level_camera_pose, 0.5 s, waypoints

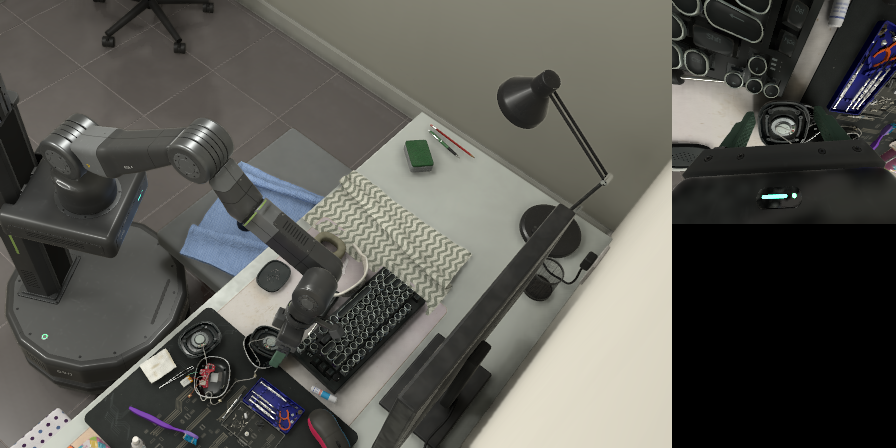R 48 1481 690, -25 96 -10, -25 -16 -95, 85. Camera 1511, 10 82 57, 99 -12 0
R512870422475596490475484405085

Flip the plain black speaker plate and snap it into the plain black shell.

R512870422475596490475484405079
